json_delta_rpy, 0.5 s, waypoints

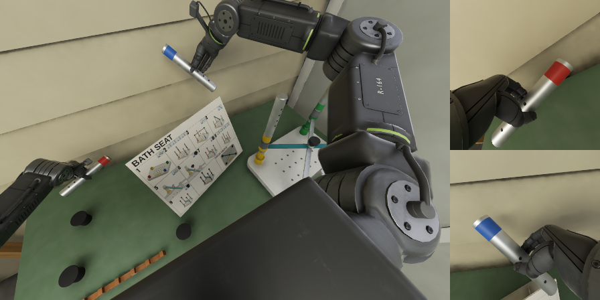R 627 -196 386, 5 65 -76, 89 -38 -26, 24, tips 12 20 104, 16 56 105, 3 56 106, -10 54 101, -23 52 92. L 625 330 84, 0 0 -100, -95 -32 0, 24, tips 14 -21 104, 18 -57 105, 4 -57 106, -10 -56 103, -23 -53 92. Base. Camera 117 -35 651, 49 -28 -82, -49 -87 0

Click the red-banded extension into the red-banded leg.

{"right": {"position": {"x": -0.3, "y": -0.3, "z": 0.4}, "grip": 0.12, "thumb": {"thumb_x": 0.9, "thumb_y": 28.9, "thumb_z": -10.9}, "index": {"index_x": 0.2, "index_y": -17.0, "index_z": -5.9}, "middle": {"middle_x": -0.1, "middle_y": -9.2, "middle_z": -3.2}, "ring": {"ring_x": -0.3, "ring_y": -3.5, "ring_z": -0.9}, "little": {"little_x": -0.1, "little_y": -0.1, "little_z": 0.0}}, "left": {"position": {"x": 13.2, "y": 9.3, "z": 43.9}, "rotation": {"roll": 1.6, "pitch": -5.6, "yaw": -3.9}, "grip": 0.11, "thumb": {"thumb_x": 0.6, "thumb_y": -28.7, "thumb_z": -11.0}, "index": {"index_x": -1.2, "index_y": 15.8, "index_z": -4.9}, "middle": {"middle_x": -0.2, "middle_y": 10.0, "middle_z": -3.5}, "ring": {"ring_x": 0.1, "ring_y": 4.9, "ring_z": -1.4}, "little": {"little_x": -0.1, "little_y": 0.1, "little_z": 0.0}}, "base": {"forward": -0.1, "left": 0.0, "turn_left": 0.0}}
